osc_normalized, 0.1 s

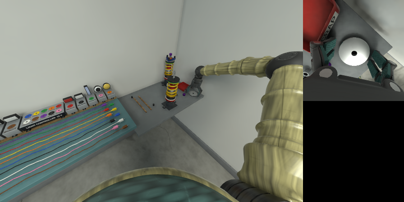R 832 -569 734, 1 -1 -100, -71 -70 0, 98. Base. Camera 133 -17 1342, 73 -14 -67, -19 -98 0

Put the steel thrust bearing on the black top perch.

[-0.002, -0.001, 0.000, 0.000, 0.000, 0.000, -0.21, 0.000, 0.000, 0.000]
